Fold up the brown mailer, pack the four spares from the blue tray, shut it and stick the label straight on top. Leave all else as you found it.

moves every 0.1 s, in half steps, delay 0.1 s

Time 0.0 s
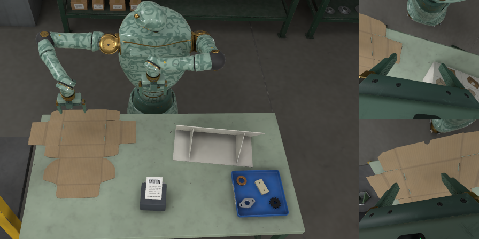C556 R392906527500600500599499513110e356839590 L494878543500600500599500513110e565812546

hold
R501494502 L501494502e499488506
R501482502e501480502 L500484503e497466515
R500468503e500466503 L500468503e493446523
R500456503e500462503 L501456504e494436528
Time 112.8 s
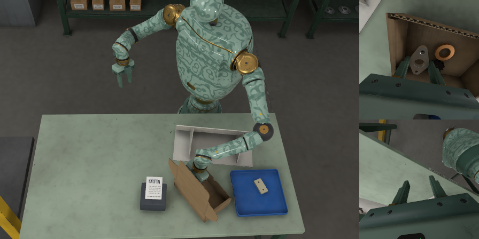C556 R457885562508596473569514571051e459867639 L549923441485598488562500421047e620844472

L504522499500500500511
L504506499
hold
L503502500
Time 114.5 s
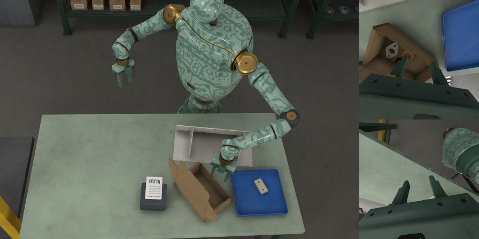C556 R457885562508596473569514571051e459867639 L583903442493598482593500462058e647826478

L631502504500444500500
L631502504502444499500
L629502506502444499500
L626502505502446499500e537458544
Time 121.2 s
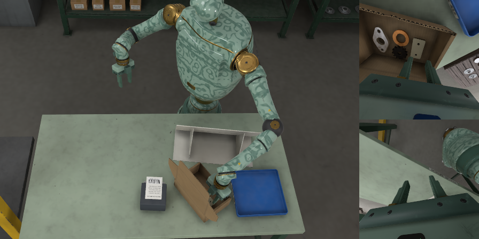C556 R457885562508596473569514571051e459867639 L572908416483598486562500421033e631835472

L558506470481500528500
L531534471485500520500
L501552476492500509500e485520497
L482562481
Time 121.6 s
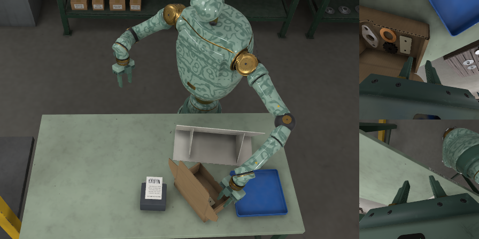C556 R458884562508596473569514571051e459867639 L582907411468591475562500421033e642832477

L478560482
L476562483
L478556484500498500467
L485536491
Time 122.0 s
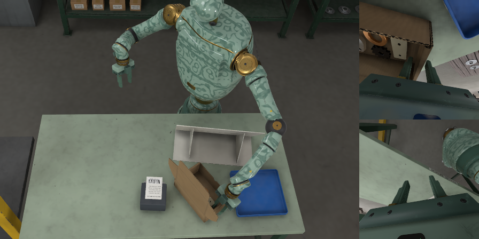C556 R457885562508596473569514571051e459867639 L578921406467591474562500421033e633840475

hold
hold
hold
hold
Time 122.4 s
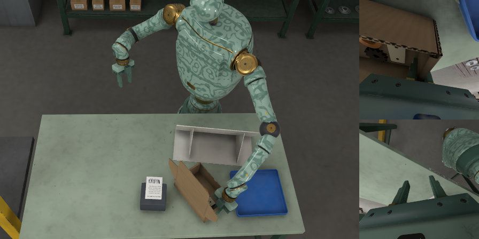C556 R457885562508596473569514571051e459867639 L576925405467591474562500422009e628844474

L498482501
L500458500
L498428501
L498408504504500505500
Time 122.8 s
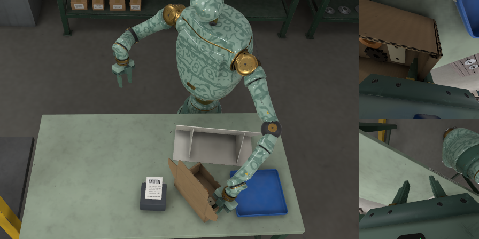C556 R457885562508596473569514571051e459867639 L577922404469591472562497422009e630841474

L495402504
L488408504
L468416507504498505500
L443426512504496505500
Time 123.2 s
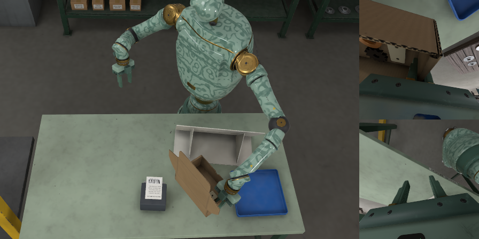C556 R457885562508596473569514571051e459867639 L576903405468591472562498421009e636833474

L418450516504494505500
L405470518504494505500e448502479
L402480521504496505500e441504480
L404482524504498505500e438508483
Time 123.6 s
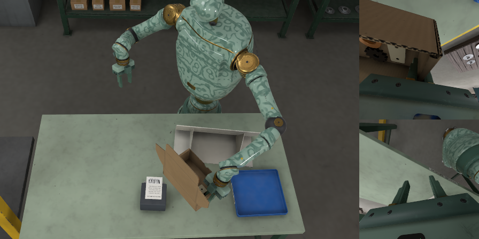C556 R457885562508596473569514571051e459867639 L560893407470591471565497424009e630832471

L403488528504498505500e435510485
L405490531e435508488
L405490534e433508492
L404492537e431508496
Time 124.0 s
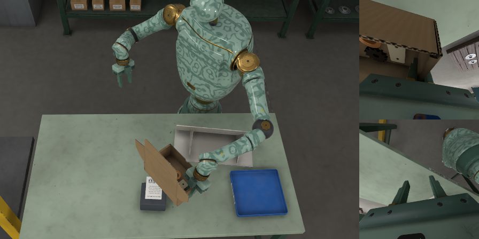C556 R457885562508596473569514571051e459867639 L539891412470591470567497426009e615834468

L407496540e429506497
L408494539
L410494540
L410494540
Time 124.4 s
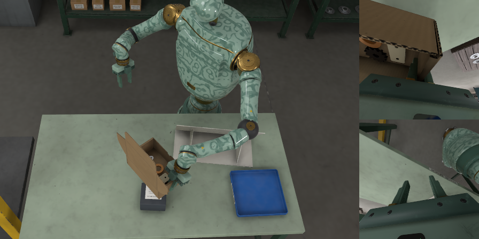C556 R457885562508596473569514571051e459867639 L518891419470591470567497426009e599835468

L416494538
L426494532
L456494519
hold
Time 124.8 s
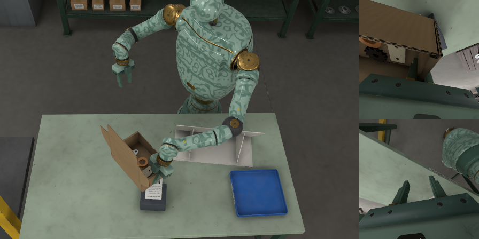C556 R457885562508596473569514571051e459867639 L500891426470591470567497426009e583835471

hold
hold
L501496504507500505500
hold
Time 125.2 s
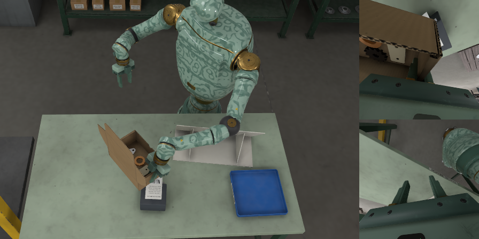C556 R457885562508596473569514571051e459867639 L498891427470590470567498426009e581836471

B501498501
L501494502504500505500 B503493506
B505485512
B508476518
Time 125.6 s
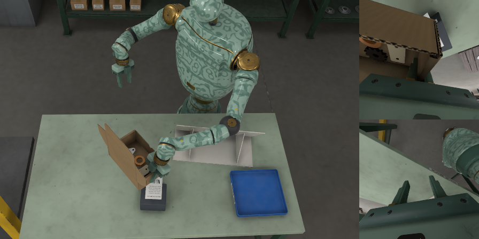C556 R457884561508596473569514571051e458867639 L498891427469591471567500426009e581836472

B512469525
B515462531
B517455536
B519449540
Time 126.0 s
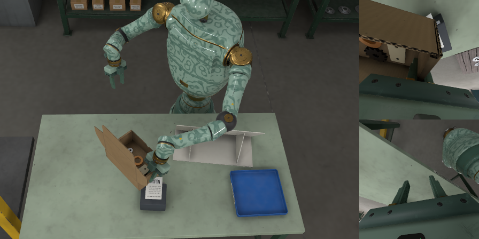C556 R446885559510596474563514576051e442867636 L498890428471591469572500431009e577836478

B522444544
B524441547
B525437550
B526435551
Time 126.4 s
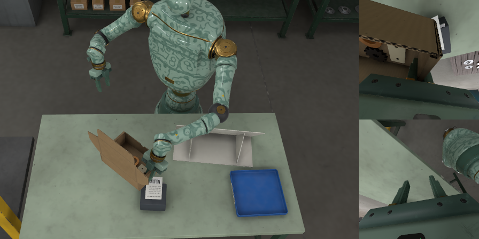C556 R428885552513596475553514584051e414867628 L496890429475591466581500441009e568836489

B526435551
B526436551
B525437550
B524438548
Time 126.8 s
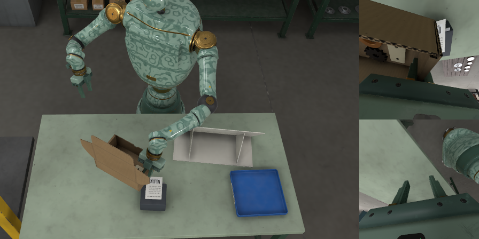C556 R408885541517596478539514591051e382867614 L494890430481591462589500454009e556836501

B523443545
B521446543
B518452538
B516459532
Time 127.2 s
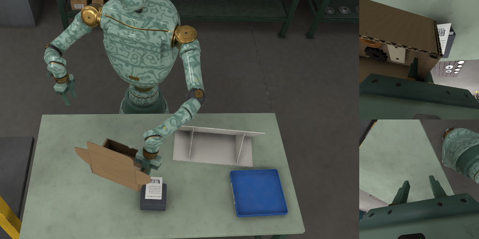C556 R391885528520596481526514595051e356867597 L492890430487591460594500467009e544836509

B513466527
B510472522
B507481515
B504489508
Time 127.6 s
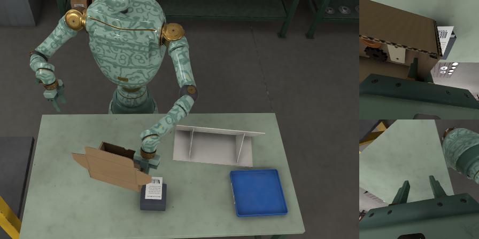C556 R382885519521596482518514597051e341867585 L491891430490591459597499475009e536836514

hold
hold
hold
hold
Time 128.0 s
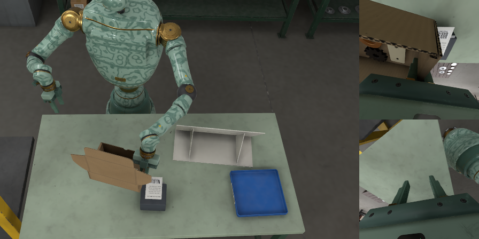C556 R381885518522596483517514598051e338867583 L491890430491591459597500477009e534836514

L481512528501498504500
L462528555501496504500
L451538571501496504500
L448540574503498508500
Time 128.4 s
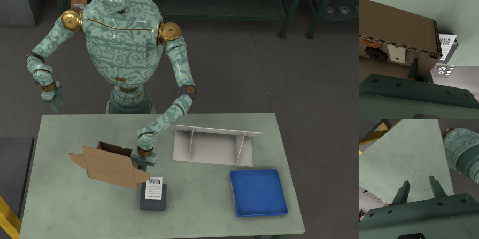C556 R381885518522596483517514598051e338867583 L487894436492591458598499479009e536838515

L448542576503498508500
L447542575502496506500
L447542575502496506500
L447544575502498506500
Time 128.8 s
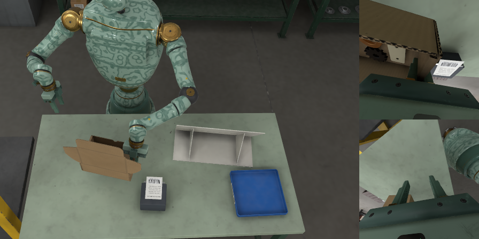C556 R381885518522596483517514598051e338867583 L476904451493591458598500482009e537844518

L449544565502498506500
L452548553
L460550539e471528505
L470548526e474524505
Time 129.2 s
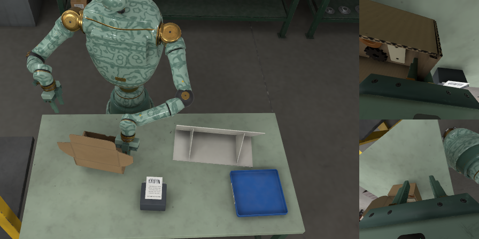C556 R381885518522596483517514598051e338867583 L465915465494591459599500485009e531851519

L481540515e482522506
L492530506e491516505
L501516502
L501504502497498500525
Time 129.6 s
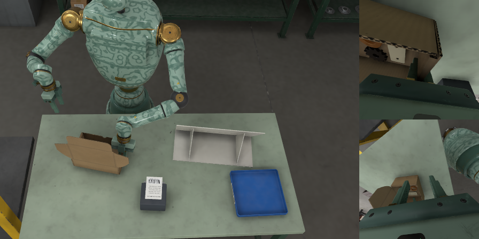C556 R381885518522596483517514598051e338867583 L461925468493591459599500485009e527856521

hold
hold
hold
L501500502
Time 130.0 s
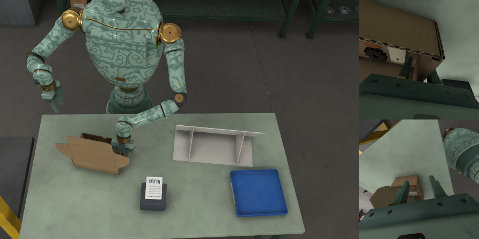C556 R381885518522596482517514598051e338867583 L461926468494590458599499485034e526856521

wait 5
L501498502
hold
hold
hold
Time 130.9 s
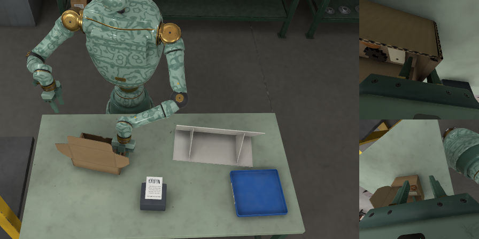C556 R381885518522596482517514598051e338867583 L461926468494590458599500485034e527856521

R506472472502500499500 L502464516500502500500
R512444440504500499500 L505424532
R517424418506500498500 L509396534502508499500
R520418408508500497500 L511386530503518498503e540444484
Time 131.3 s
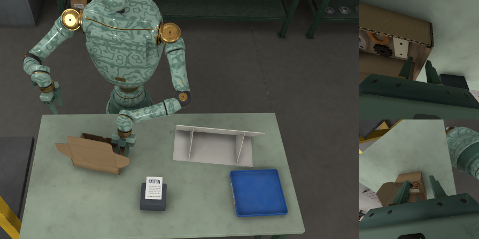C556 R382877510522596485516512598051e338862575 L462915473493590458599500484034e531854521

R521426394508500497500 L509384505502536496500e539432482
R523446383506500495500e549428401 L508388478505554493503e533432484
R523484377506502495500e568450411 L509394463507564492500
R522512376505502496500 L509394457505568493503
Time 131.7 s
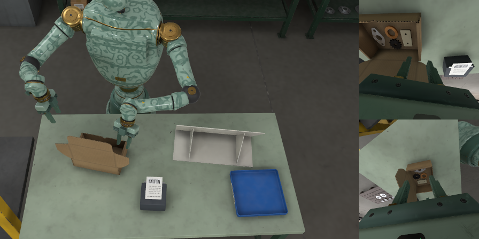C556 R387864486524597491516505599051e344846552 L463891472484592464589497454040e539841517

R523528390506500498500 L509410457505570493500
R519530411504500499500 L509426460505570493500
R513520452 L510448461505568493500
L510466461504568492505
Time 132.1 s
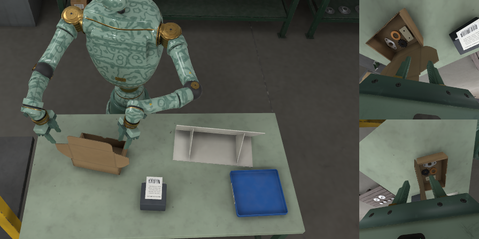C556 R391870465526597498516498599051e365838536 L465873463473594479554497416043e540830515

R499500498 L509482463504568492500
L510492461504568492500
L513498462502566493500
L513498465502558493500
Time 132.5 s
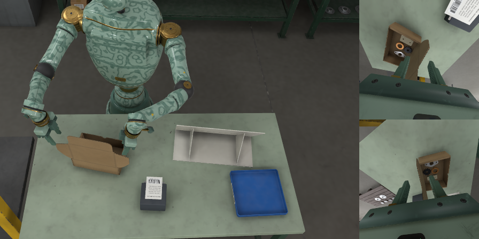C556 R391870464525597496516500599051e367838535 L468870454472596498505499400048e530827511

L508498481502534496500
L503500495499512498503
hold
hold
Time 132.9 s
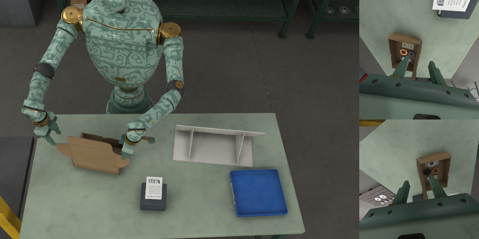C556 R391870464525597496517500599051e367838535 L469870450474596505483500401051e520825509

hold
hold
hold
R507530499502502499496 L492528503502498499496
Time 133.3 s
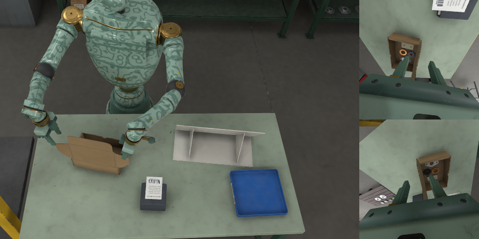C556 R391870464525597496517500599051e367838535 L469870450474597504484500401051e521825509

R514562499502502499493 L484560505502496499493
R516574498503504500500 L480574503502496499500
R514568499503504500460 L482568504503496500460
R510538500500502500460 L490538503501498502460
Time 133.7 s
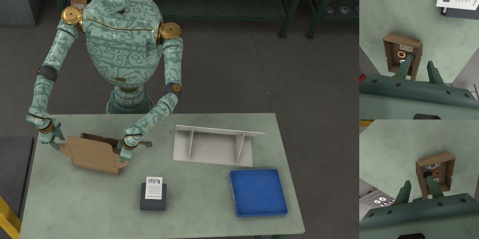C556 R394883463526597497519498598029e370843536 L466882451475597505486502401029e518831510

R501512502500500500486 L497512502500500500486
R501502502
R501502502500504500500 L498502501500498500500
R502502506500516500500 L499502506500484500500
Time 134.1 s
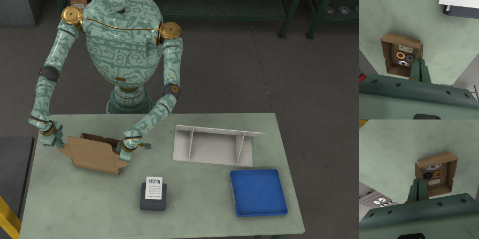C556 R395886463526597497519498598002e371844536 L465885451474597505487502401002e516833510

R504502512498534501500 L500502513499466498500
R508502519496556501500 L497502522497444500500
R512504529491574502500 L497504532493424501500
R519506534487586500500e471562553 L494506541488412504500
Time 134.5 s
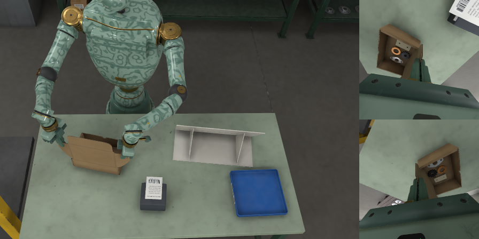C556 R396886466522597487549501587002e366850540 L465885454475597494518499402002e524834511

R524510537483592498500e484562551 L491508543486408508500
R527512535481594495500e496556546 L486510544484408512500
R529516531478592492500e511552540 L484512541482410516500
R528518526477586487500e527550535 L483514536483414521500
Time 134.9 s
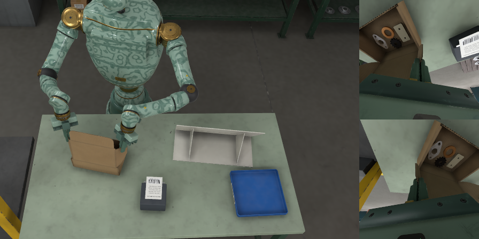C556 R401887474508592461593508536002e362863551 L463887463481592465577491437002e536837515

R529518523476580486500 L482514532483420524500
R523520520475564487500 L485516527483438524500
R516522520473550488500 L490518526479452522500
R508528527466528496500 L497524528471474515500
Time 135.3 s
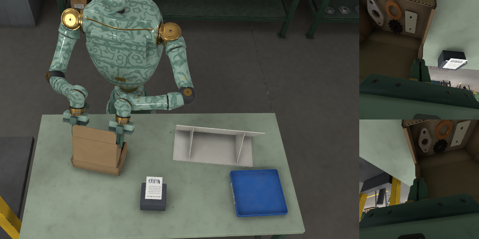C556 R407890478491581442598499483002e368874559 L459890469491581442599501486002e534842516

R501534530464508506500e462522558 L505530529463494508500
R497540532459496512500e446510560 L508534529458506505500
R495544529455494515500e450506559 L509538528454508503500
R495546527455496515500e468508553 L510540525454506503500
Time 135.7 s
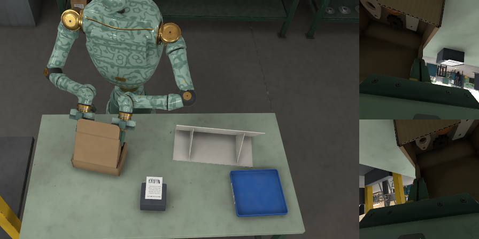C556 R408897484486559420598496480002e361879571 L460896475489559420599503488002e536852522

R494548522454498513500e483512546 L509542521452504504500
R495542517462502510500e499514534 L505534516461502505500
R496530511474502505500 L503524510472500507500
R497520505486502501500 L502516506484500505500
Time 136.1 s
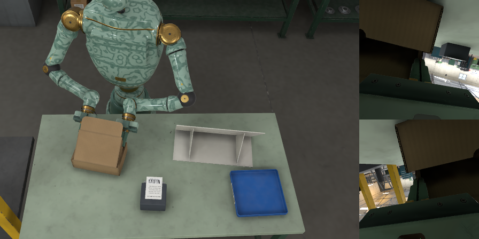C556 R408905488485529405599499484002e357881581 L460905479486530406599500485002e536862528

R495512504493504501500 L502508503491500502500
R495504504502504499500 L501498502498500501500
R496500501507504499500 L503494500506500501500
R495490497518504496500 L502484496514502499500
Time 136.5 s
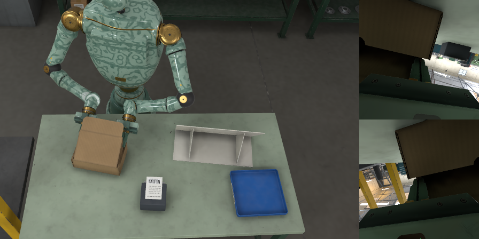C556 R409906488485525404599499484002e357881582 L461906479486526404599501485002e535865531

R493482495528504496522 L502474493526502497522e514468479
R495480494529504495500 L501472492528500496500e513464477
R499474496523500494507 L501474494523502497507
R498462517517494499500 L510466513519506495500
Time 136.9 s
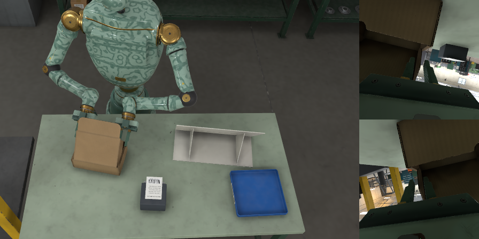C556 R408903487485542410599499483029e357880580 L461901478486542410599501485029e537860527

R492452535511486504500 L522456528517510489500
R484450528502472509500e429456510 L532456521513522477500
R475452514491460512500e404428507 L538464503513534467500
R472456507487452515500 L541468491513538465500
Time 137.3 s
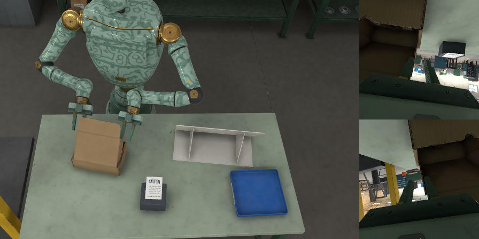C556 R405893492497546411600504499029e349875581 L466893482482554418596491473029e545852525

R472456507488450517500 L541466491513538465500
R473456508488450517500 L539466492511540466500e545418503
R476458509487450515504 L535466493511540466503e539420505
R482460506487448515500 L527466492511540466500e528428503
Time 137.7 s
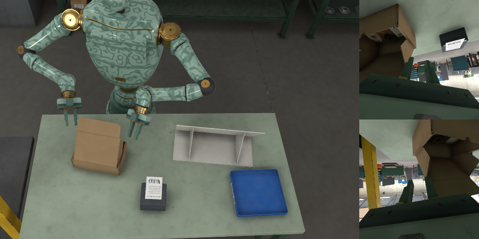C556 R399884494524539411593518533029e329856585 L474886480475567430579472445029e556834525

R490464503487448515506 L518466491510542467503
R499466498487448515500 L508466491510542467500
R506468498487450515509 L500464490511542469503
R513472495487452515500 L493466491511542471500
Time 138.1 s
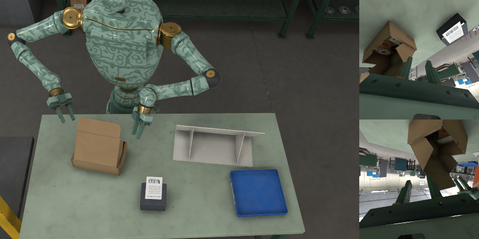C556 R398876494552535422571532562048e320840588 L477878478473578444549461422038e561820525

R517474492488452514508 L491466492509542473503
R520474490488452514500 L491466492509542473500
R518474491487452515508 L490466490511542471503
R518476491487452515500 L488464491511544471500
